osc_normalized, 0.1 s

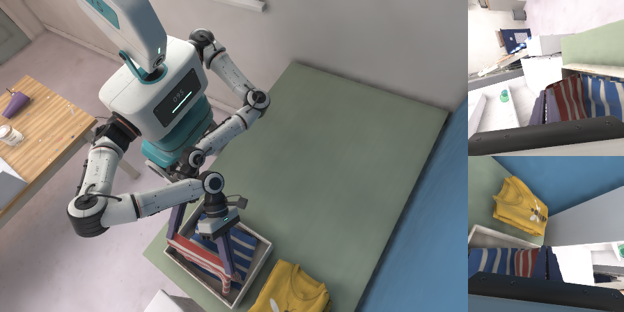R 558 -333 173, 53 -58 -62, -1 -73 68, 3. L 339 -358 167, 17 -87 -47, 1 48 -88, 4. Base. Camera 770 -321 1004, -43 30 -85, 80 57 -20

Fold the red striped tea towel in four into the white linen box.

[0.006, 0.015, -0.034, -0.017, 0.005, -0.001, 1.00, 0.001, 0.028, -0.039, 0.014, 0.004, 0.002, 1.00, 0.000, 0.000, 0.000]
